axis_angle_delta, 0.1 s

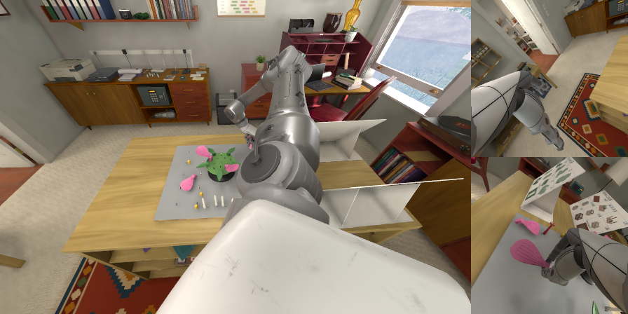R 299 -734 107, 4 2 -100, -98 -20 -5, 1, tips 16 37 134, 17 60 135, 7 48 70, -11 44 62. L 587 192 483, 0 0 -100, -100 0 0, 104, tips 9 10 133, 25 -112 135, 6 -113 135, -11 -113 131. Base. Head -65 45. Camera 89 -75 698, 30 -64 -71, -90 -43 0

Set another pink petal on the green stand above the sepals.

right position: 3.5 3.7 2.1; rotation: -0.86 -0.23 0.45 7.8; gripper: 0.0; thumb: 0.4 2.9 -1.2; index: 0.6 -2.7 -1.3; middle: 0.0 0.0 -0.2; ring: 0.0 0.0 -0.1
left position: 0.1 -0.1 0.0; rotation: -0.62 -0.78 -0.09 0.1
base: 0.0 0.0 0.0
head: 0.2 0.0
